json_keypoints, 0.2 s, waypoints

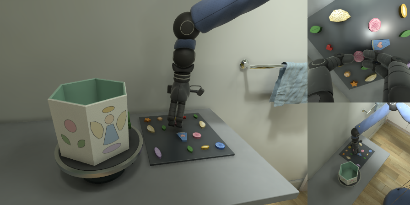R 819 -297 35, 0 1 -100, -64 77 1, 21, tips 0 -24 159, 15 20 160, -15 20 161. Camera 346 129 408, 76 -50 -42, -54 -84 2
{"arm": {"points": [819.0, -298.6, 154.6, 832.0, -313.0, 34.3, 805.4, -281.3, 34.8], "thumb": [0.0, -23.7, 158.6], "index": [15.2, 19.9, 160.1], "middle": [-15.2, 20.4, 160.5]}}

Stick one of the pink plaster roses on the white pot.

{"arm": {"points": [800.7, -311.7, 170.6, 807.0, -272.7, 56.5, 794.9, -251.0, 66.4], "thumb": [0.0, -19.7, 156.6], "index": [15.2, 17.1, 158.7], "middle": [-15.2, 16.8, 159.1]}}
